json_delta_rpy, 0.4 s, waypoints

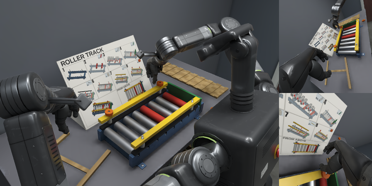R 522 -120 125, 0 0 -100, 85 -52 0, 44, tips 15 19 124, 23 78 125, 7 78 125, -10 40 66, -22 39 60. L 361 400 282, 11 -13 -99, -63 76 -17, 38, tips 15 -20 124, 24 -73 125, 6 -73 125, -10 -40 66, -22 -39 59. Base. Camera -89 615 693, 57 -60 -56, -72 -70 2

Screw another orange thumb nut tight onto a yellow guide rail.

{"right": {"position": {"x": -46.7, "y": -2.3, "z": -1.0}, "rotation": {"roll": -0.1, "pitch": 0.0, "yaw": 0.0}, "grip": 0.39, "thumb": {"thumb_x": 0.7, "thumb_y": 5.5, "thumb_z": -0.1}, "index": {"index_x": 0.0, "index_y": -3.7, "index_z": -0.5}, "middle": {"middle_x": 0.0, "middle_y": -3.7, "middle_z": -0.5}, "ring": {"ring_x": 0.0, "ring_y": 0.1, "ring_z": -1.0}, "little": {"little_x": 0.2, "little_y": 0.0, "little_z": 0.1}}, "left": {"position": {"x": -0.8, "y": -0.2, "z": -0.1}, "thumb": {"thumb_x": 0.6, "thumb_y": 0.3, "thumb_z": 0.0}, "middle": {"middle_x": 0.3, "middle_y": 0.6, "middle_z": -0.1}, "ring": {"ring_x": 0.0, "ring_y": 0.0, "ring_z": 0.1}, "little": {"little_x": 0.3, "little_y": -0.1, "little_z": 0.0}}, "base": {"forward": 0.0, "left": 0.1, "turn_left": 0.0}}
